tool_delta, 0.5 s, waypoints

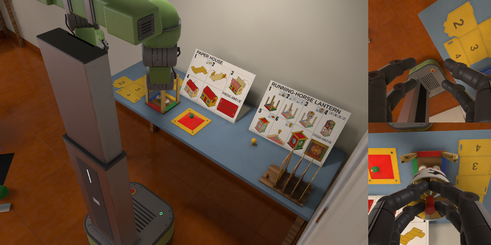R -98 858 1415, 0 100 0, -77 0 64, 0, tips 18 -8 146, 18 5 146, -18 14 146, -18 -14 146. L -453 878 1515, 0 100 0, 95 0 32, 39, tips 18 28 146, 18 -27 147, -18 -27 147, -18 27 147. Base. Camera 1160, 3 68 74, 100 -4 0

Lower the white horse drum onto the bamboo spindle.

R499500593500500500501t500502499i500497498m500495499r500505498 L500500500500500500501t500500500i500500500m500500500r500500500
